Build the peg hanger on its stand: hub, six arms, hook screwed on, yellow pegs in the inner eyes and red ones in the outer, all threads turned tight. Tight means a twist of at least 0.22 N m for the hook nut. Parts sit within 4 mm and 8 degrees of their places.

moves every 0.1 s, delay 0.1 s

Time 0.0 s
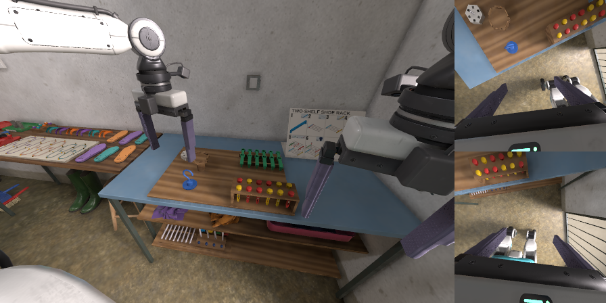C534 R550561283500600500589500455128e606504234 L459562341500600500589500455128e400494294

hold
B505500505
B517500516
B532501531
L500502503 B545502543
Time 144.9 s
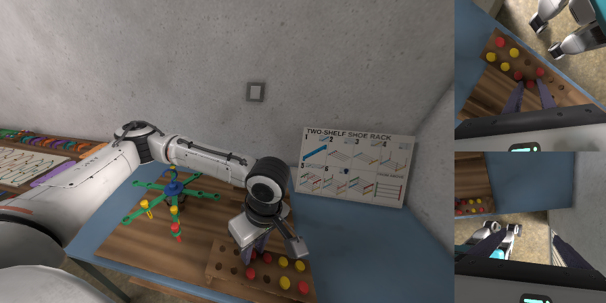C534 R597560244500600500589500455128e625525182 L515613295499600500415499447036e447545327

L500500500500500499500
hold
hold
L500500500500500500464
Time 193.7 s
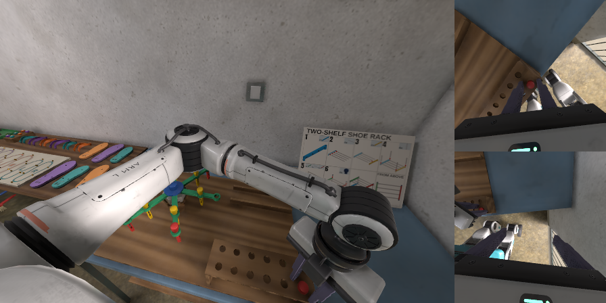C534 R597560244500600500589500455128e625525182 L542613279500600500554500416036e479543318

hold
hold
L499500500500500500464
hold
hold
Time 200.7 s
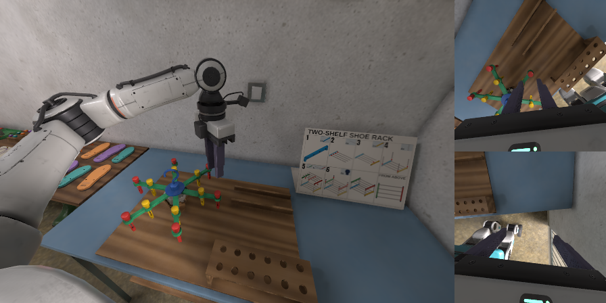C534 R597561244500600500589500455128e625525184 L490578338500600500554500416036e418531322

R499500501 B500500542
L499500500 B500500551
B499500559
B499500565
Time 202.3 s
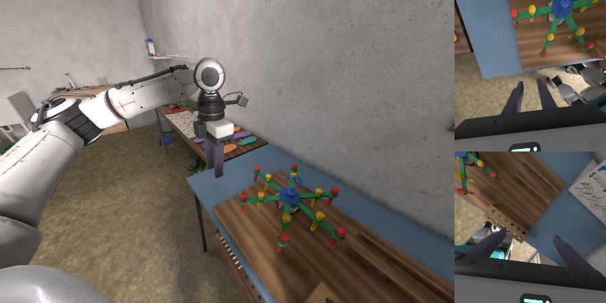C534 R597561244500600499589500455128e626525184 L490578338500600500554500416036e418531322

R501500499 L501500500 B500500519
R501500499 B500500509
R501500499 B507500507
L501500500 B522500515
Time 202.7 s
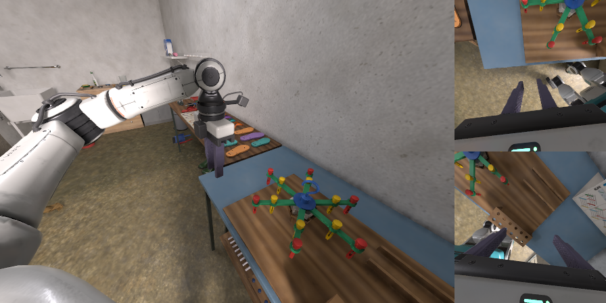C534 R597561244500600500589500455128e626525184 L490578338500600500554500416036e420531323

B536501525
L501503503 B543501531
L499501501 B540501529
B528501521
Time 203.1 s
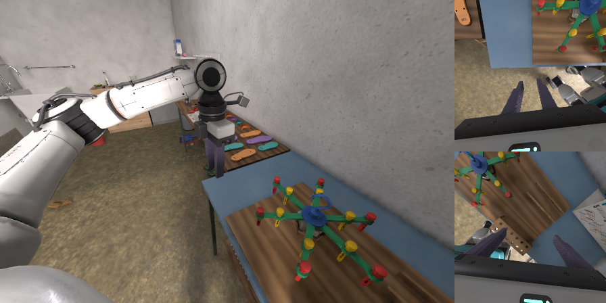C534 R597561244500600500589500455128e626525185 L490578338500600500555500416036e419531323

L500498498
hold
hold
L500500500
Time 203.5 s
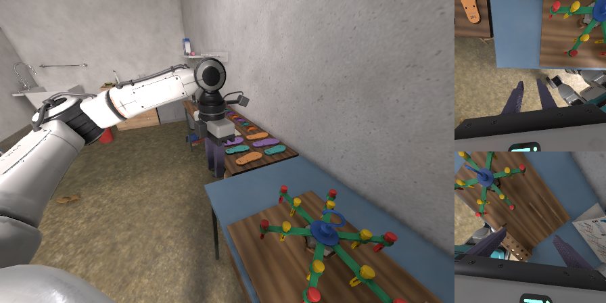C534 R597561244500600500589500455128e625525182 L490577338500600500555500416036e420531323

hold
hold
hold
R497499505500503500460 L511497500500501500510e507493501
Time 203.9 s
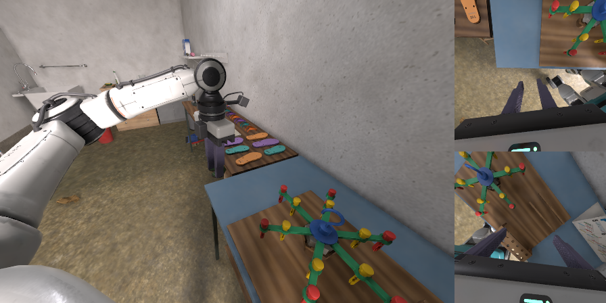C534 R597561244500600500589500455128e625525182 L490578338500600500554500416036e420531323

R494501512500506500460 L524495500500502500500e519486503
R489512521500511500460 L542500500500503500500e537490507
R484524530500516500500 L557507499500504500500e552496508
R482534536501520500460 L564514499500504500500e559500505
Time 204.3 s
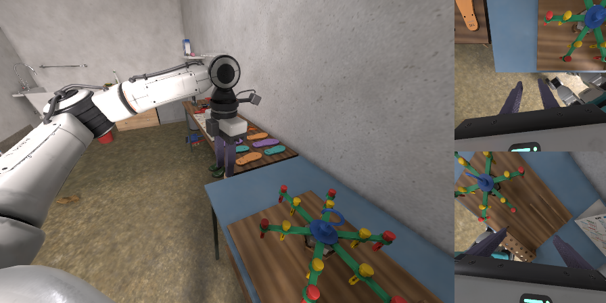C534 R593564251500600499583500444116e626522191 L504577338500600499552500414046e436527325

R480540538501522500460 L566517500501505499500e561504501
R479542538501523500460 L567519500501505499500e563505495
R480543537501522500460 L566521499500505499500
R484540531501520501470 L561523499501504499500
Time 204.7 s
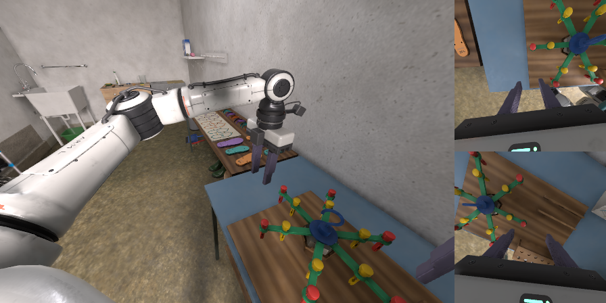C534 R585581267501600499560499420065e624522207 L533585338499600499545500411046e464529323

R488535524502517501500 L553524500501504499500
R492526514502511500500 L536522500501503499500
R497517506501506500500 L519518500501502499500
R499510502 L507512501
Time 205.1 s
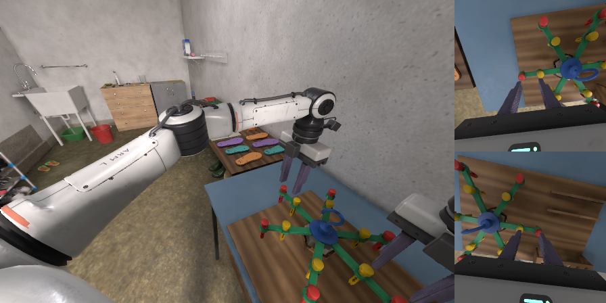C534 R580595276500600500541499409046e623525215 L552594337499600500541500409046e481534316

R500506501 L501508501
L500504501
hold
hold
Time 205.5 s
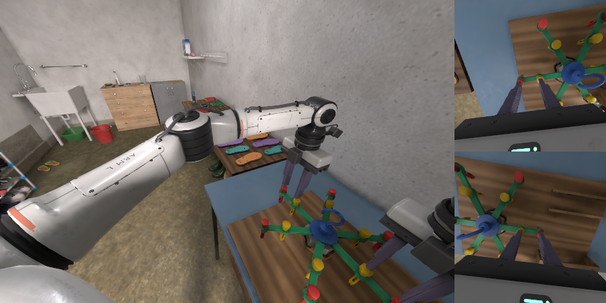C534 R580597276500600500540500408046e624526215 L553597337500600500540500408046e481535316

hold
R500505499 L500505500
R500510499 L501509501
R500512499 L501512501
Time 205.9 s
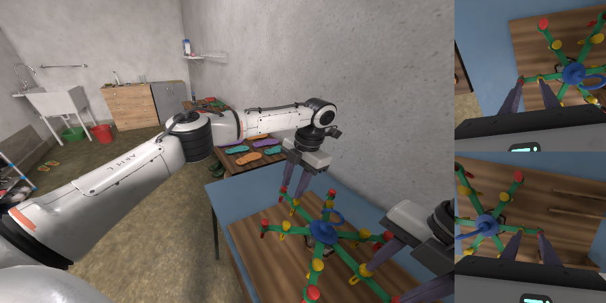C534 R580600276500600500540500409046e624527215 L553600338500600500540500408046e481536316

R500512499e500500500 L500512500
R500513499e500502501 L500513499
R500517499e501505501 L500516500
R500518499e500507503 L500518500
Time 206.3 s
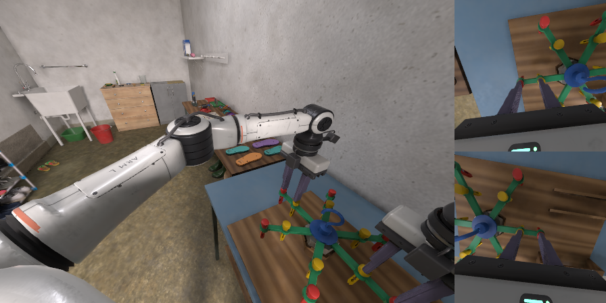C534 R580603277501600501540501409046e624528216 L554603338501600501540500408046e481538317

R500516499499500501500 L500517500
R500516499501500502500 L500515500496500500500
R500515499503500503500 L500515500494500499500
R499515499503500503500
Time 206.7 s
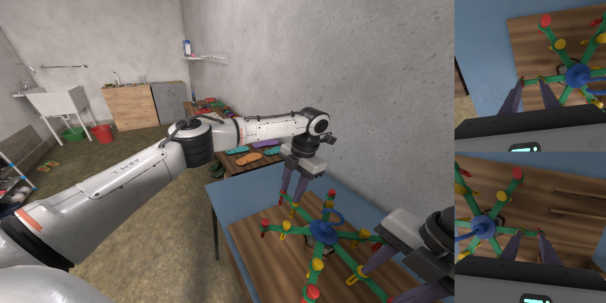C533 R581603277500600503540503409046e625528215 L554604339502600497540497408046e482540318

hold
hold
R500508499498500501500 L499505500500500502500
R501499498496499500500 L498496501502503502500
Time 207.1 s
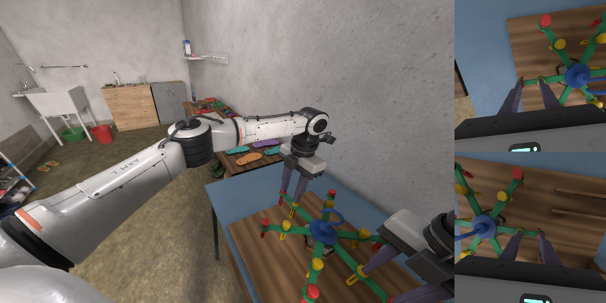C534 R580603276500600501540501409045e624528214 L553603338501600499539499408046e481539317

R503488499497491500500 L495486500501518501500e496487502
R507479502500483500500 L492477497500534500500
R517480509501477500500e500493496 L484479490500544500500
R528488518500473500500e500496500 L475489485500548500500
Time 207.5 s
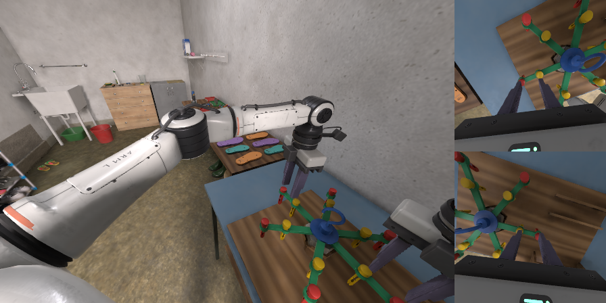C534 R584596278500600500560500420046e624526214 L549595336500600500497500400046e476533319

R534494530500467500500e498500509 L472496481500550500500
R534497539500462500500 L473498477500550500500
R525498544500462499500 L478498473500551501500
R514501544500466499500 L482499469500551501500
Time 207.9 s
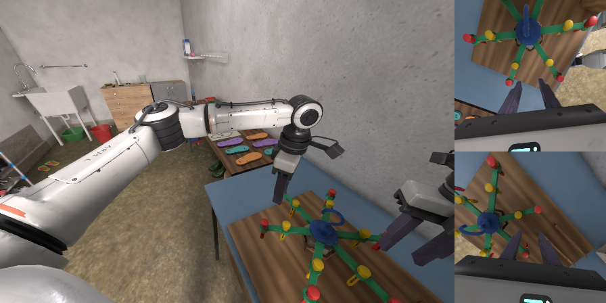C534 R598594293499600499592500461046e622527222 L538594326500600501428501430046e463534324

R507506533501474499500 L487500466499551501500
R503510518501483499500 L492502467499549501500e496501501
R501508508501492499500 L496506473499542500500
R500504503 L498510483500532500500
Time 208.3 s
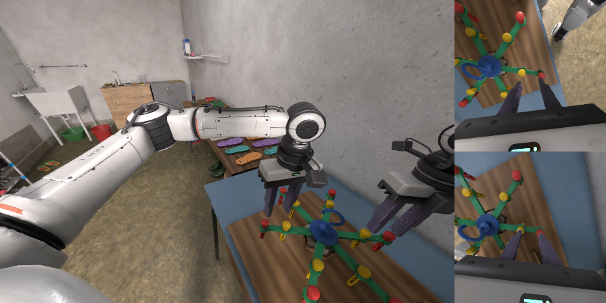C534 R600597303500600499599500488046e618529230 L534595313500600500400500496046e460535325

R499505501 L498513493500517500500
R500510500 L499513497
R500512500 L500512500
R500512500 L501512500
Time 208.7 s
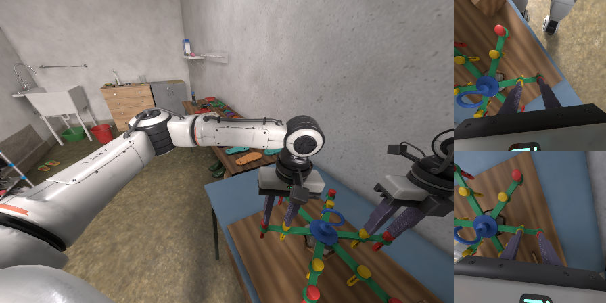C534 R600601303500600500599500488046e619530230 L533601311500600500401500511046e460538325

R500513500500499500500 L500513500
R500516500 L500516501499500501500
R500518499 L500517501499500501500
R500517499 L500515501
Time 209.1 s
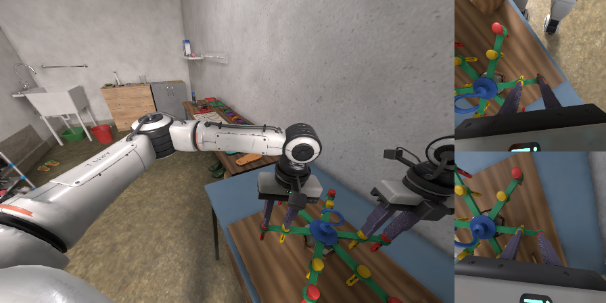C534 R600603303501600501599499489045e619532231 L534604311501600500401501511046e460540325

R500515499499500504500 L500515501499499498500
R500515500499500506500 L500515501499499496500
L500514501499500496500
R500514499499500502500
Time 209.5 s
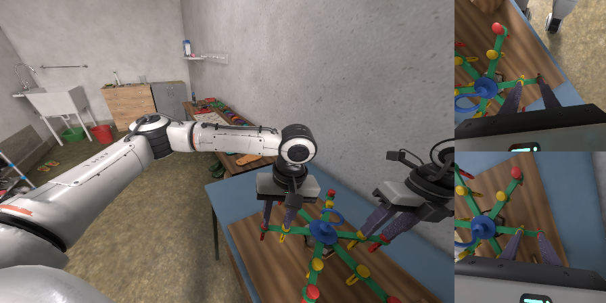C533 R600604304497600502599503489046e620533230 L534603311504600501401504511046e458541326

hold
hold
R501505499498501500500 L499507501499499502500
R502497499498504497500e497491504 L498499500499498504500
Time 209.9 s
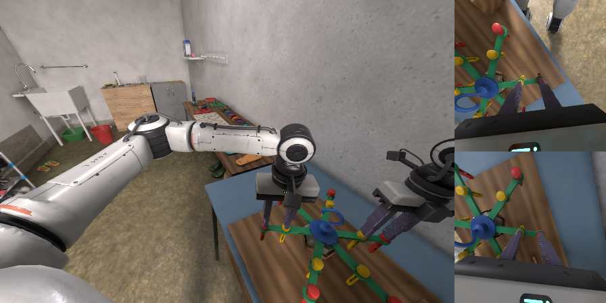C534 R600603303498600501599502489046e620532230 L534603311502600501401502511045e459540326

R502486503499519498500 L498488498499491503500e503489499
R501477508500535499500 L499477492500483500500
R499480518500543500500 L500479479500477499500
R500489529500547501500 L501489466500472500500
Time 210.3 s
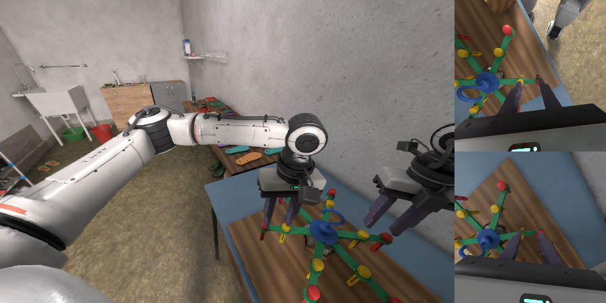C534 R600596307501600500585500447046e616527234 L533596306500600500401500488046e460535325

R498495535500550501500 L509495456500466500500
R494498535500551500500 L518497450500462500500e533492489
R489499533501551499500 L527498455500463500500e538490485
R483499531501551499500 L531501466499466500500
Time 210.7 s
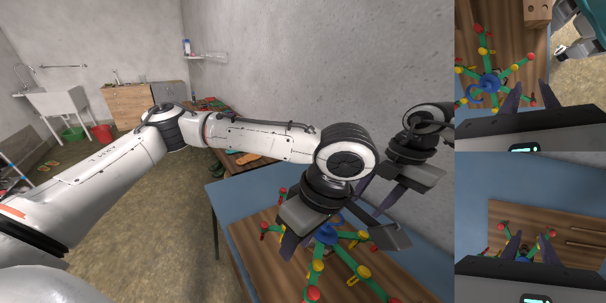C534 R597595322500600499524499403046e606527248 L540594286500600501420500439046e473532320

R477500528501551500500 L525506479499474500500
R475501524501550500500 L515510489499483500500
R480506518501542500500 L506508496500492499500
R487511511501531500500 L502504499500498499500
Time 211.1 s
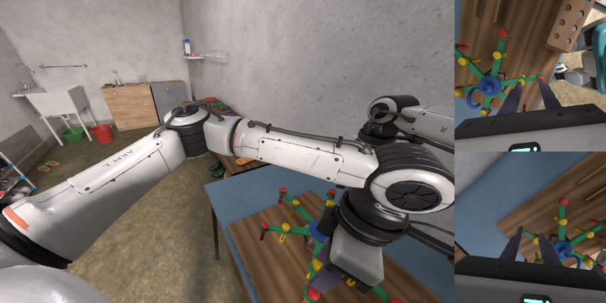C534 R588595332500600500453499412046e595528257 L547597280500600500440500420046e482532316

R494513505501517500500 L501505500
R499512502500506500500 L500510500
R500512500500501500500 L500512500
R499513500 L499513500
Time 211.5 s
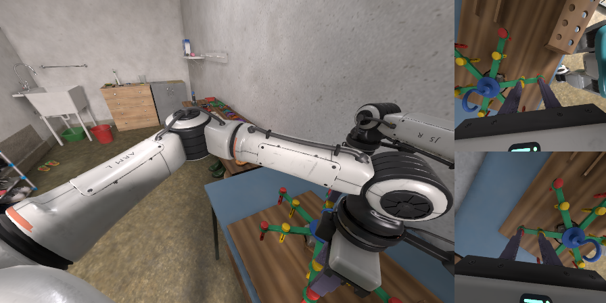C534 R586600334500600500440500420046e593530259 L548601280500600500440500420046e482534316

R500513500 L500512500
R500517500 L500515500
R500520500 L500517500
R500520499 L499517500
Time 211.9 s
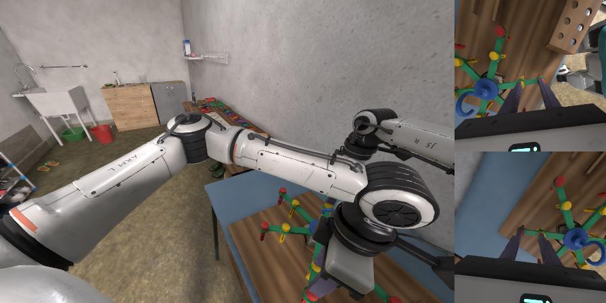C534 R587603334500600501440501420046e594532259 L548604280501600501440501420046e482536317

R500516499497499502500 L499514501502500499500
R500516499494499503500 L499513501503500498500
R500516499495499503500 L499513501502500499500
hold
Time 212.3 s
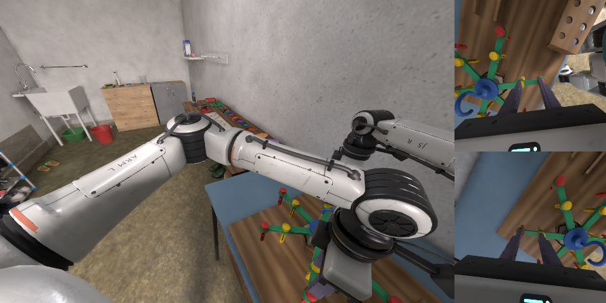C533 R587603335498600498440497420045e591533262 L548604280504600504441505420045e482536317

hold
R501506500500499500531 L499506501498500502531
R501495500501499498500e506490494 L498497500496500504500
R501476500501500499500e502482496 L498483500
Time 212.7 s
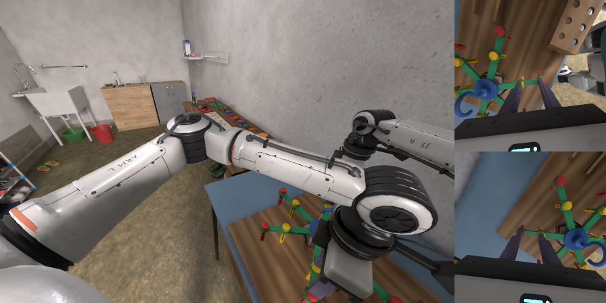C534 R586602334500600500440500420046e593531259 L547603280500600500441500419046e481536316

R500455498 L498468499
R500446491 L496456497e497473498
R501450485 L493452494
R502464483 L488458489
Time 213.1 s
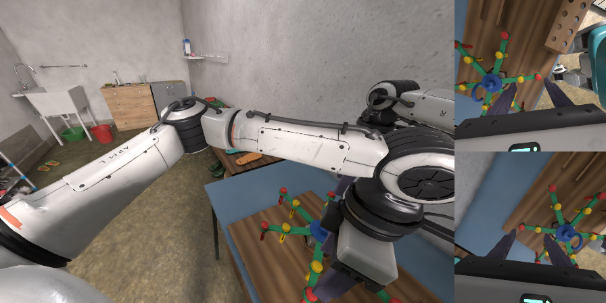C534 R587582331500600500440500420076e594520256 L546586278500600500441500420076e481526315

R501480484 L483470486
R500491489 L484482488
R500496494 L489491491
L494496494
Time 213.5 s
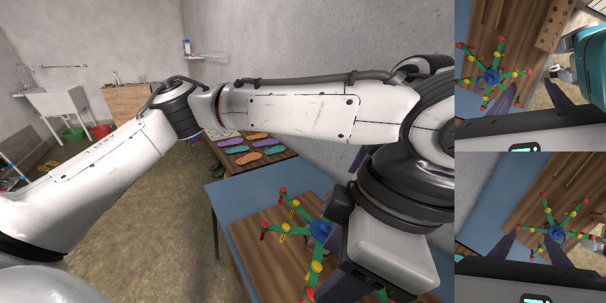C534 R587576326500600500440500420076e598517251 L539576273500600500441500419076e478521315

L496498497
L498499498
hold
hold
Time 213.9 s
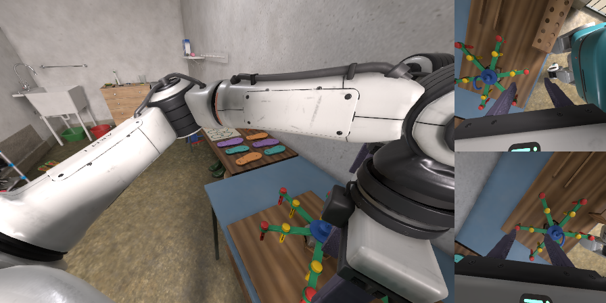C534 R587576325500600500440500420076e598517251 L538575272500600500441500420076e478521315

hold
R500500500
hold
hold
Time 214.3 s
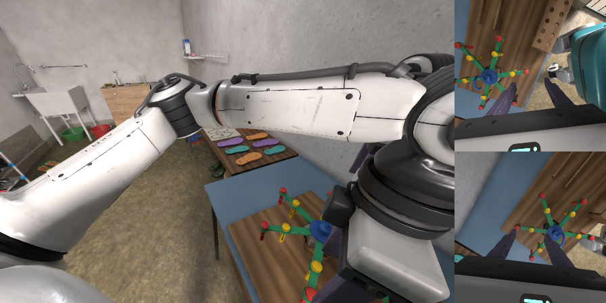C534 R587576325500600500440500420076e598517251 L538575272500600500441500420076e478521315

hold
hold
hold
hold
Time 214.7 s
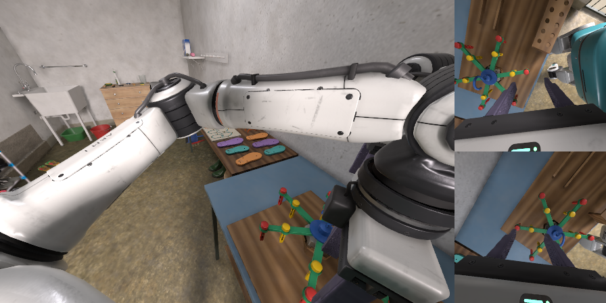C534 R587576325500600500440500420076e598517251 L538575272500600500441500420076e478521315

done
